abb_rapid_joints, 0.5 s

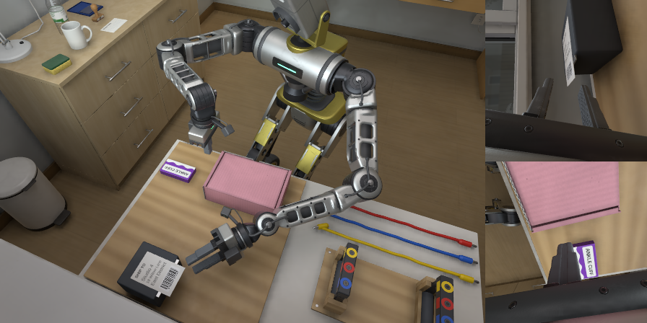R joints 94 18 -82 89 -86 99 140, 449 -34 866, 0 0 -100, 93 36 0, 0. L joints 58 37 -64 73 9 -13 -45, 714 187 825, 93 -34 -17, -8 25 -96, 38. Torso joints 249. Base. Camera 840 471 1595, -46 -42 -78, -67 74 -1
T_ROB_R: MoveAbsJ [94.3,18.1,-82.3,88.8,-86.3,99.2,140.4], vmax, fine, tool0;
T_ROB_R: g_MoveTo 0.0;
T_ROB_L: MoveAbsJ [58.3,37.4,-64.3,73.3,9.5,-12.9,-45.3], vmax, fine, tool0;
T_ROB_L: g_MoveTo 37.8;
Set_torso [249.5];
Set_base [0.0,0.0,0.0];

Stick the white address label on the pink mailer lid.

T_ROB_L: MoveAbsJ [60.2,33.4,-65.3,66.4,9.5,-10.8,-45.7], vmax, fine, tool0;
Set_base [-0.1,0.0,0.0];
